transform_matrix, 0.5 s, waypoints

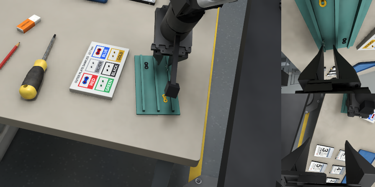R 244 -170 217, 11 21 -97, 93 32 17, 75. L 324 -32 26, 21 -45 -87, 95 31 7, 21. Camera 255 495 548, 14 -62 -77, -95 -29 6
right matrix: -0.349 0.931 0.109 0.244 0.924 0.322 0.207 -0.170 0.158 0.173 -0.972 0.217; gripper: 0.075
left matrix: -0.234 0.948 0.214 0.324 0.836 0.309 -0.453 -0.032 -0.496 0.073 -0.865 0.026; gripper: 0.021

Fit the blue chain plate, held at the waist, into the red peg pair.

right matrix: -0.349 0.931 0.108 0.244 0.924 0.322 0.207 -0.170 0.158 0.172 -0.972 0.217
left matrix: -0.242 0.947 0.212 0.324 0.833 0.315 -0.456 -0.034 -0.498 0.066 -0.864 0.025; gripper: 0.014
